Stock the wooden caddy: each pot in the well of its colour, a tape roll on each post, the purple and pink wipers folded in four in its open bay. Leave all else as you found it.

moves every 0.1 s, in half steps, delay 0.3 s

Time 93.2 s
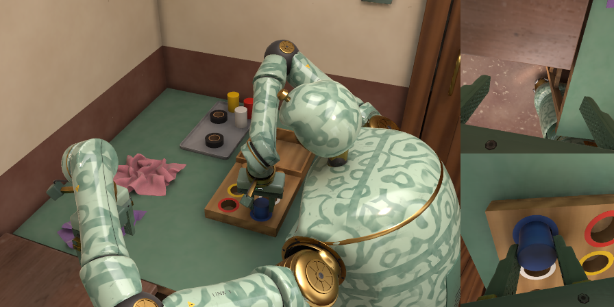C536 R519726501504597525402498522040e534646552 L442686424500600501546499589110e469653361

R504504493
hold
R501504494
hold
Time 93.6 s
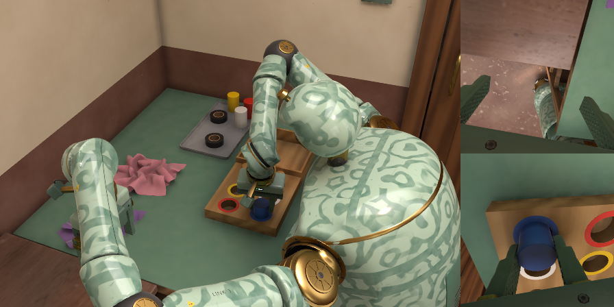C536 R519726501504597525402498521040e534645551 L442686424500600500546499589110e469653361

hold
R499504496
R496504497
hold
R496504499
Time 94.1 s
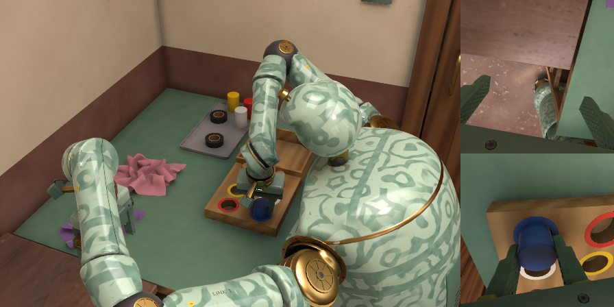C536 R519726500504597525402499521040e534645551 L442686424500600500546500589110e469653361

R496502501
hold
R498504502
R499504504
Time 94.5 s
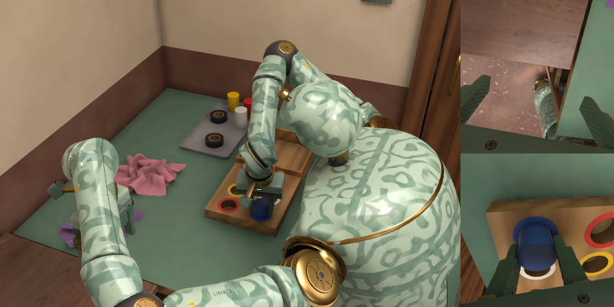C536 R519726500505597525402500521040e534646551 L442686424500600501546499589110e469653361

R501504504
R503504505
R505504505
R505504505
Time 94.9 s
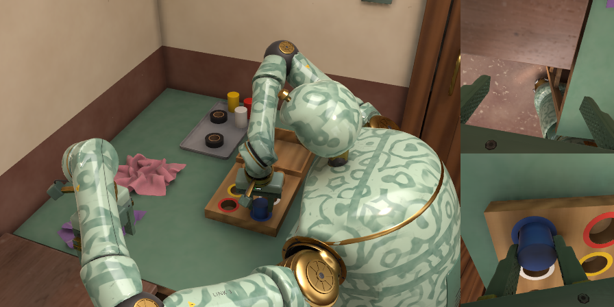C536 R519726501505597524402500522040e534646552 L442686424500600501546499589110e469653361

R507504506
R508504502
R508504500
R510504500
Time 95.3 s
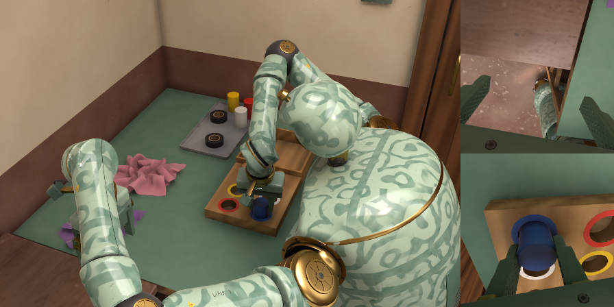C536 R519726501504597524402499522040e535646553 L442686424500600501546499589110e469653361

R510506500
hold
R509504498
R511504496
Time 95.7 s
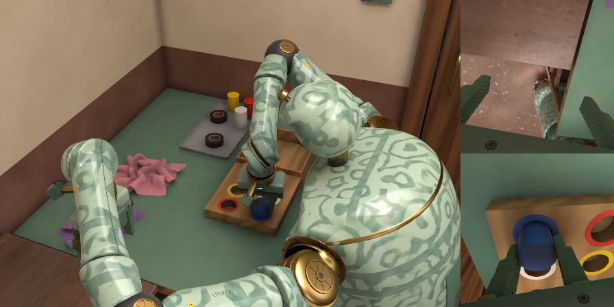C536 R519726501504597524402498522040e535646552 L442686424500600501546499589110e469653361

R509506494
hold
R506504493
R506504491
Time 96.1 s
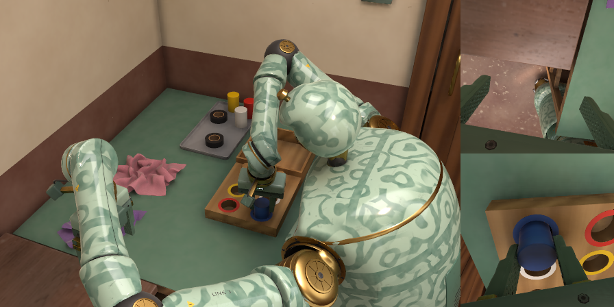C536 R520726501503597525402498522040e534645551 L442686424500600501546499589110e469653361

R504504491
R504504493
R502504492
R499504494
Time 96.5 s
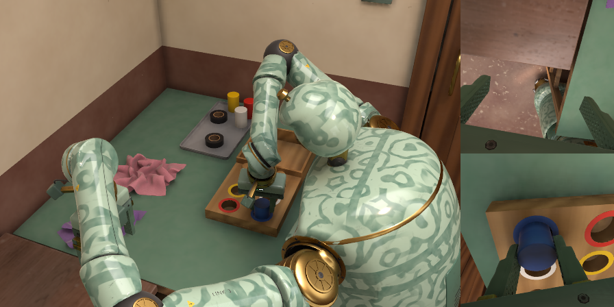C536 R520726500504597525402498521040e534645550 L442686424500600500546499589110e469653361

R497504495
R496504497
R498504500
R498504502498500500500
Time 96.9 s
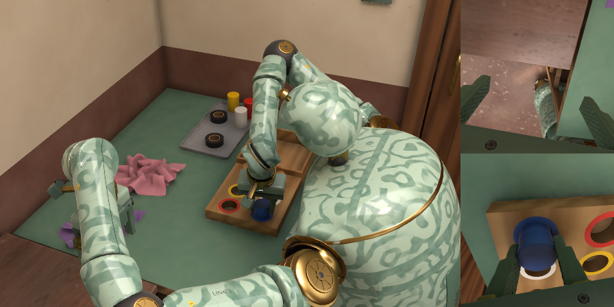C536 R520726500505597525402499521040e533645550 L442686424500600500546500589110e469653361

R499502504
R501502504500498500500
R503504505
hold
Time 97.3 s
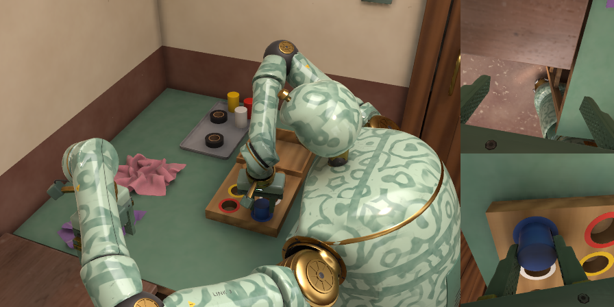C536 R519726500505597525402500521040e534646551 L442686424500600501546499589110e469653361

R504504503500500500500
R500504500
R498504502
R497504504
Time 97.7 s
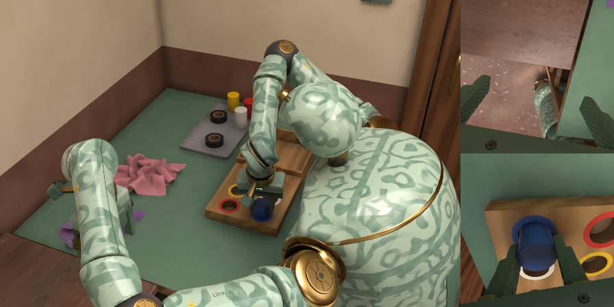C536 R519726501504597524402499520040e534646552 L442686424500600501546499589110e469653361

R497504504
R495504503
R493504505
R492506507
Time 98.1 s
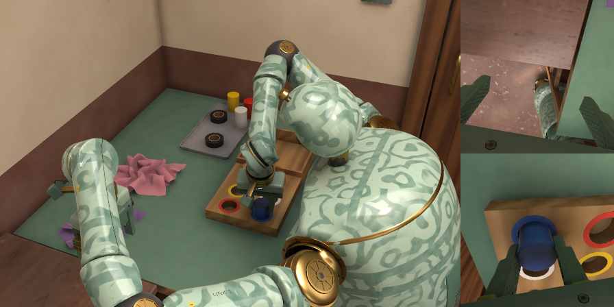C536 R519726501505597524402500520040e534646552 L442686424500600501546499589110e469653361

R492504509
R492504509
R494504511
R498504510
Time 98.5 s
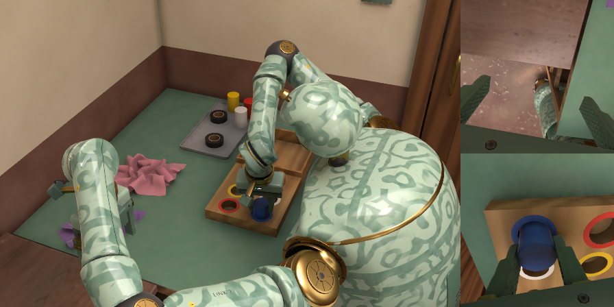C536 R519726501506597523402501520040e535647552 L443685424500600501546499589110e469653361

hold
R502506509
R504504509
R506504509
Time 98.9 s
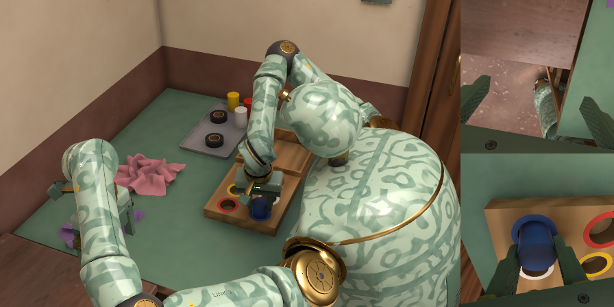C536 R518726501505597523402500520040e535647553 L442686424500600501546499589110e469653361

R508506510
R508506510
R511506506
R511504506
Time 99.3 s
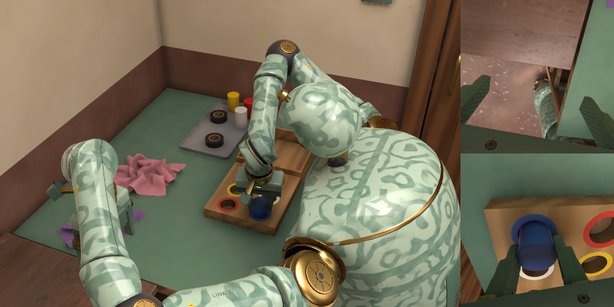C536 R518726502504597523402499520040e536647554 L442686424500600501546499589110e469653361

R513506505
R512506502
hold
R510504500
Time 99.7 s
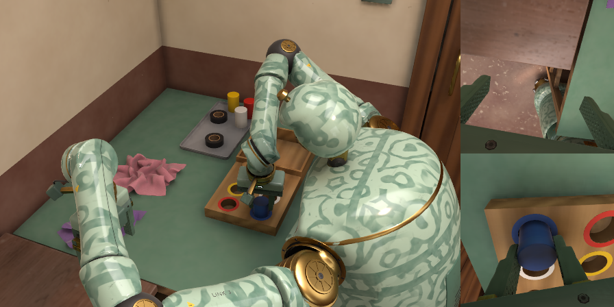C536 R519726502503597524402498520040e536646554 L442686424500600501546499589110e469653361

R511506498
R513506499
R511504496
R509504494
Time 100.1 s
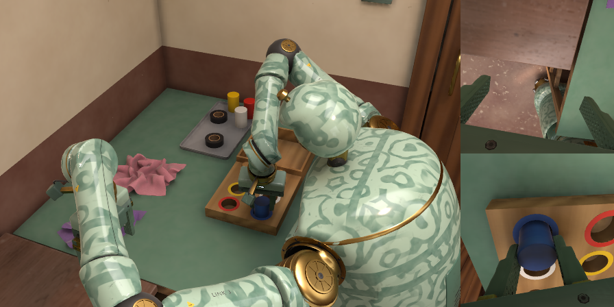C536 R520726502503597524402498520040e536646553 L442686424500600501546499589110e469653361

R509504494
R508504493
R504504493
R504504491
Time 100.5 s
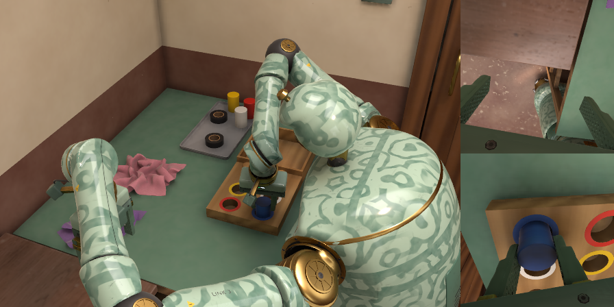C536 R520726502503597525402498520040e535645552 L442686424500600500546499589110e469653361

hold
R502504492
R502504492
R500504490
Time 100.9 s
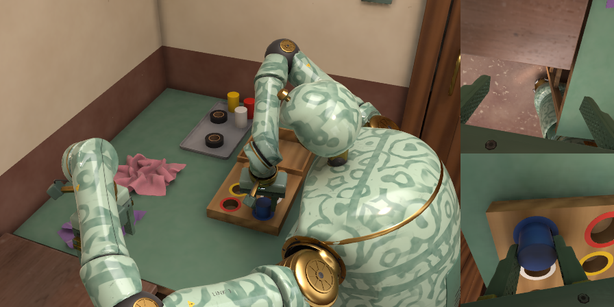C536 R521726501504597525402498520040e535645551 L442686424500600500546499589110e469653361

R498504489
R498504491
R498504498
R500502502
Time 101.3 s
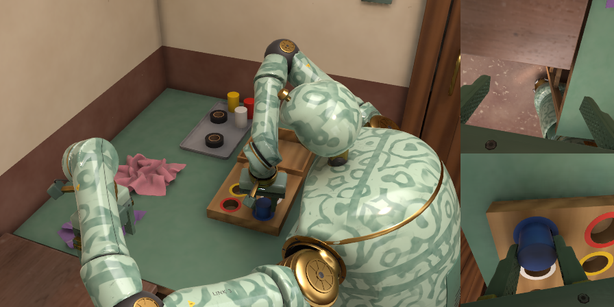C536 R520726501504597525402499520040e534645551 L442686424500600500546500589110e469653361

R501502504
R501504504
R504504503
hold
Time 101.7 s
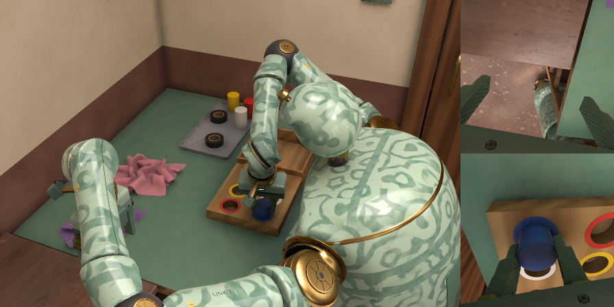C536 R520726500505597524402500520040e534646552 L442686424500600501546499589110e469653361

R502504502
R500504500
R498504500
hold
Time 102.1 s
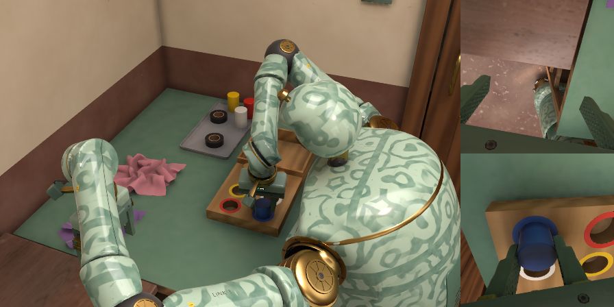C536 R520726500504597524402499520040e535646552 L442686424500600501546499589110e469653361

R496504501
R496504499
R494504499
R494504501
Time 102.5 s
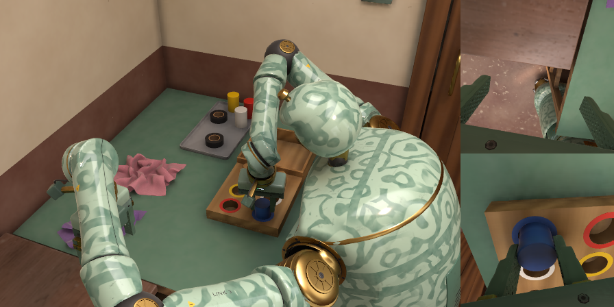C536 R520726500505597524402500520040e534646552 L442686424500600501546499589110e469653361

R491504502
R489504502
R489504502
R491504502
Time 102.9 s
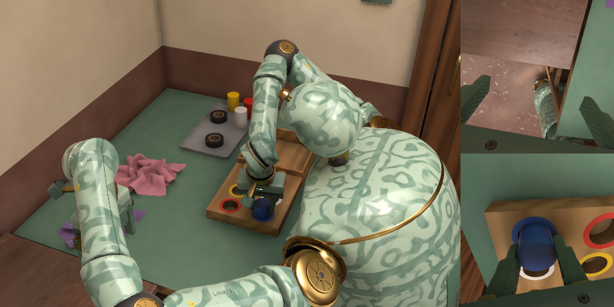C536 R520726500506597524402501520040e534646551 L442686424500600501546499589110e469653361

R493504505
R495504505
R499504506
hold
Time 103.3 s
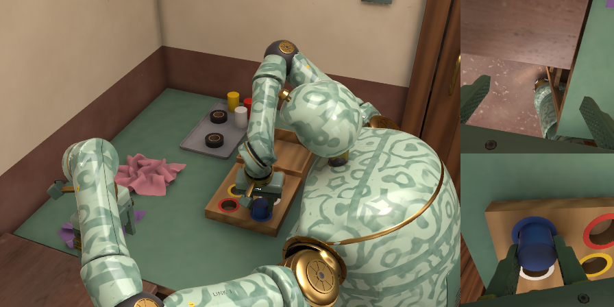C536 R518726500506597524402501520040e534646552 L442685424500600501546499589110e469653361

R500504508
R500504510
R502504511
hold
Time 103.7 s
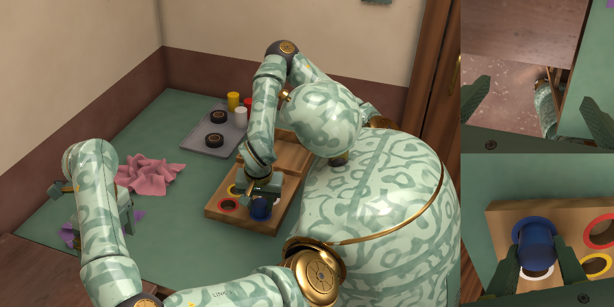C536 R518726501505597523402500520040e535646552 L442686424500600501546499589110e469653361

R500504508
R502504511
R504506511
R506506509
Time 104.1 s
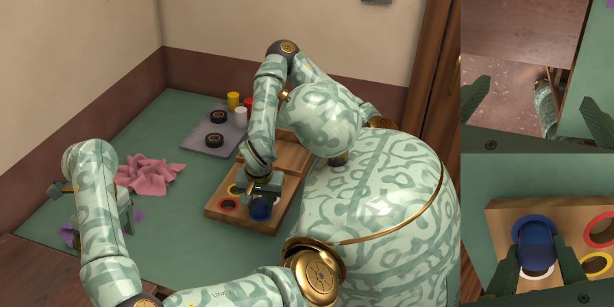C536 R518726501505597523402500520040e535646553 L442686424500600501546499589110e469653361

R507506508
R509504506
R511506506
R511506506
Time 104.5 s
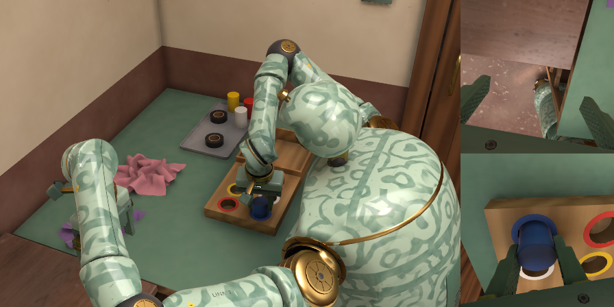C536 R519726502504597523402499520040e536646554 L442686424500600501546499589110e469653361

R511506504
R510504502
R510504502
R510506500
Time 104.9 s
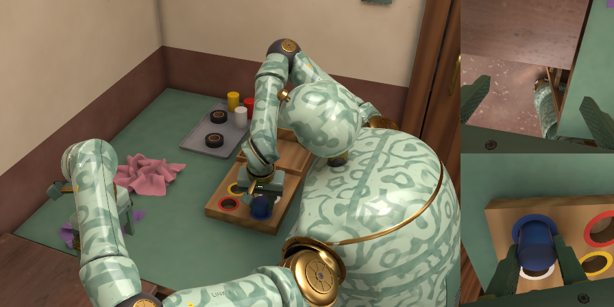C536 R519726502503597524402498520040e536646554 L442686424500600501546499589110e469653361

R512506500
R511504498
R511504498
R511506496
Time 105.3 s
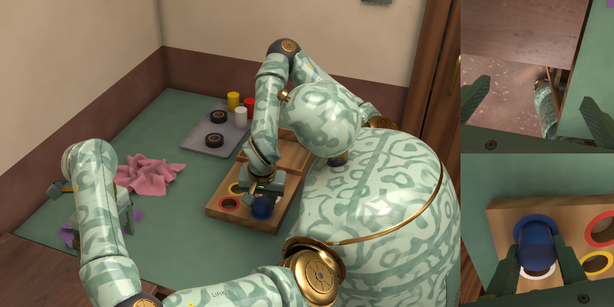C536 R520726502503597524402498520040e536645553 L442686424500600501546499589110e469653361

R509504494
R508504491
R504504493498500498500
R502504492
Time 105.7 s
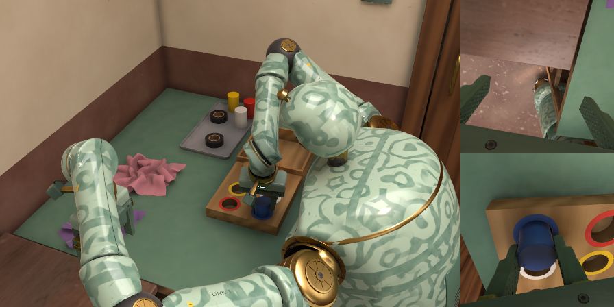C536 R520726502503597525402498520040e535645552 L442686424500600501546499589110e469653361

R500504492
hold
R497504493
R496504491
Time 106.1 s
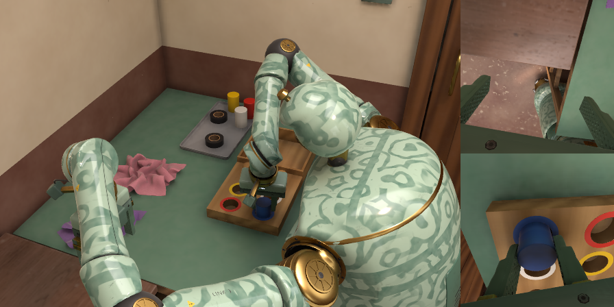C536 R520726501504597525402499520040e535645551 L442686424500600500546499589110e469653361

R493504492
R493504494
R494502501
R495504503
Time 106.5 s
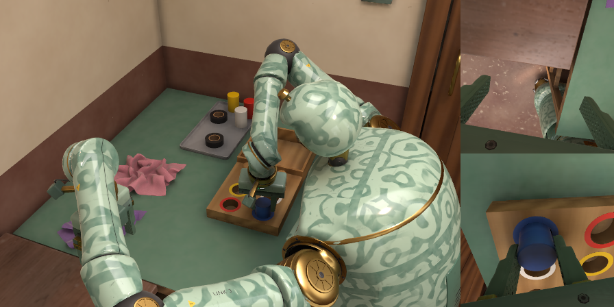C536 R520726501505597525402500520040e534645551 L442686424500600500546500589110e469653361

R497504504500504502500
hold
R495502503500500500500
R497504505500494500500
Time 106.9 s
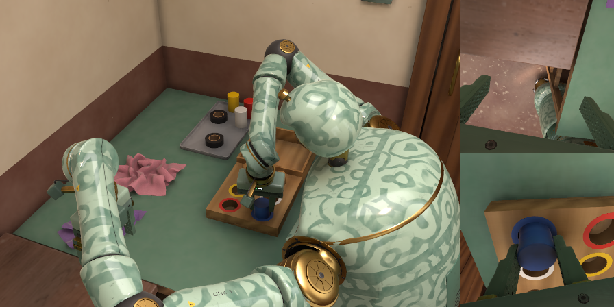C536 R519726501505597524402500520040e535645552 L442686424500600501546499589110e469653361

hold
R499504506502500502500
R497504505502506500500
R499504506502508500500
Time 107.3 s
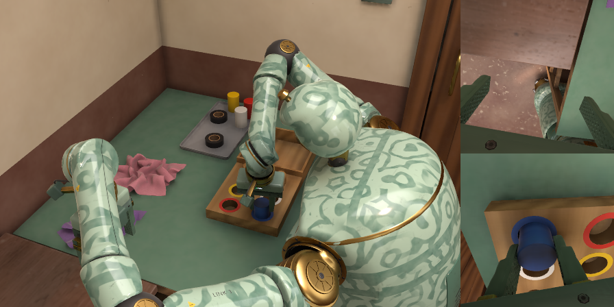C536 R519726501505597524402501520040e535646552 L442686424500600501546499589110e469653361

hold
hold
R497504505
hold
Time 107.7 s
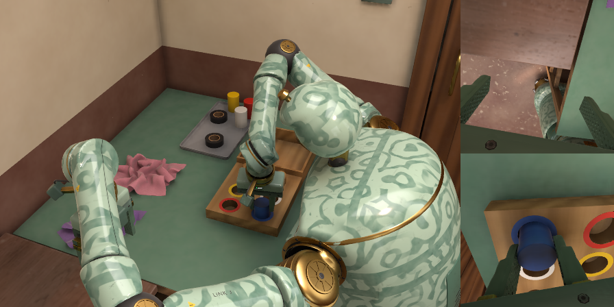C536 R520726501506597523402500522040e535646552 L442686424500600501546499589110e469653361

R500500502500500500513
R499502504502498500500
R499504504502496500500
R500502502
hold
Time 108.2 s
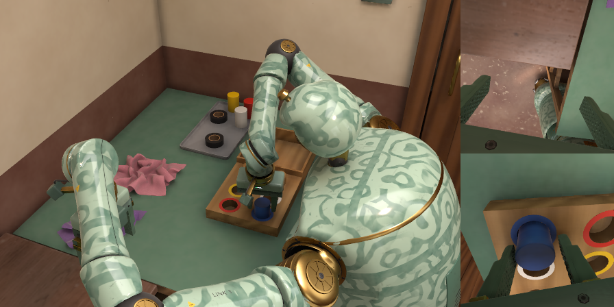C536 R519726501506597523402501522053e535646553 L442686424500600501546499589110e469653361

hold
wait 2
R502470500
R501442504500500500505
R499428522502504502500
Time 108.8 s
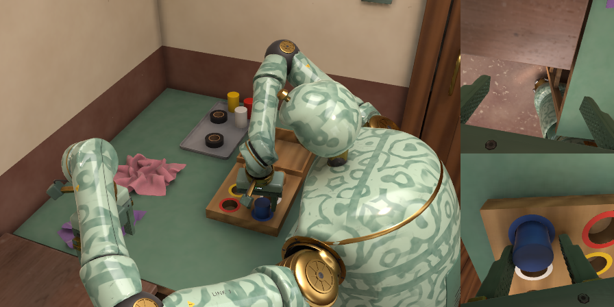C536 R519727502505597524402500520053e535646552 L442686424500600501546499589110e469653361

R497432544502510500500
R495456574500516500500
R492484596500518500500
R492500609500520500500
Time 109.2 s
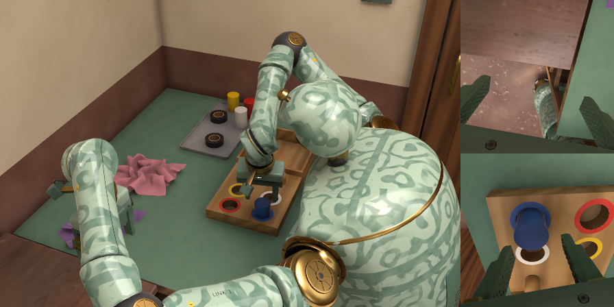C536 R519716505505597524402499522058e544638555 L442686424500600501546499589110e469653361

R492500609502522500500
R492500609502522500500
R492500609502522500500
R491502611502522498500
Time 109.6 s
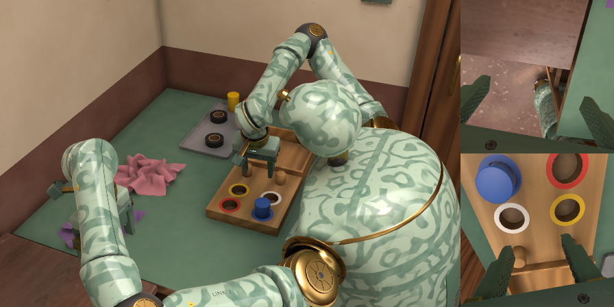C536 R518712522508597522406500533058e555641565 L442686424500600501546499589110e469653361

R492500609502522498500
R491500611502520500500
R491500611502520500500
R489502610502522500500
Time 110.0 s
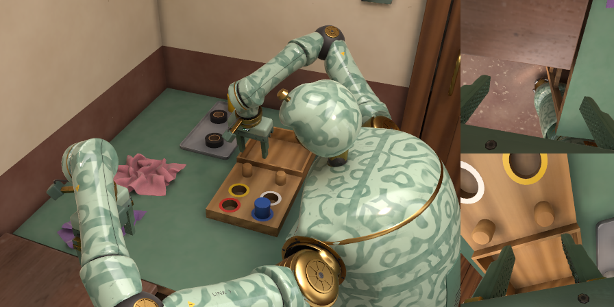C536 R516712544511597521412500547058e567647574 L442686424500600501546499589110e469653361

R490502608502522500500
R492500609504522501500
R492500609504522501500
R489500610502520500500
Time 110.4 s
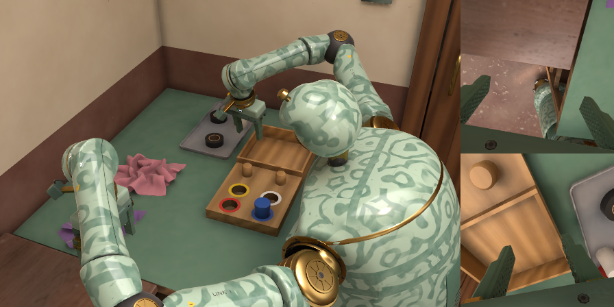C536 R514712569515597518421501562058e575653579 L442686424500600501546499589110e469653361

R490502608502520500500
R490502608502520500500
R490500604502520500500
R492500588504518501500
